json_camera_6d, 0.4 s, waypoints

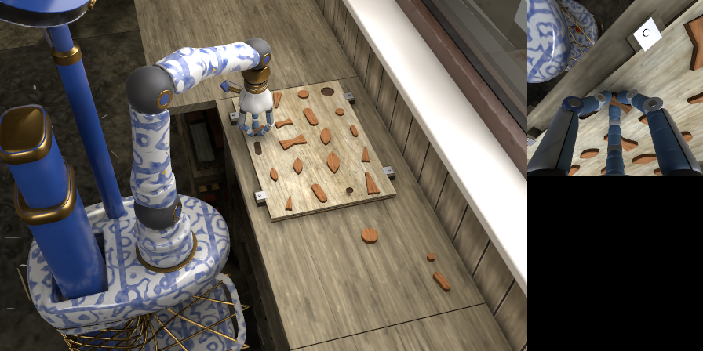R -21 -124 1594, -1 66 75, 84 -40 37, 10, tips 0 -14 147, 11 5 146, -11 5 146. Base. Camera 1943, 0 -66 -75
{"arm": {"position": [-0.021, -0.124, 1.594], "rotation": [-0.546, -0.629, 0.554, 0.838, -0.403, 0.367], "gripper": 0.010, "thumb": [0.000, -0.014, 0.147], "index": [0.011, 0.005, 0.146], "middle": [-0.011, 0.005, 0.146]}, "base": [0.000, 0.000, 0.000]}

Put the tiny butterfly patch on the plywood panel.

{"arm": {"position": [-0.021, -0.124, 1.593], "rotation": [-0.546, -0.628, 0.555, 0.838, -0.403, 0.368], "gripper": 0.014, "thumb": [0.000, -0.017, 0.146], "index": [0.013, 0.007, 0.146], "middle": [-0.013, 0.007, 0.146]}, "base": [0.000, 0.000, -0.001]}
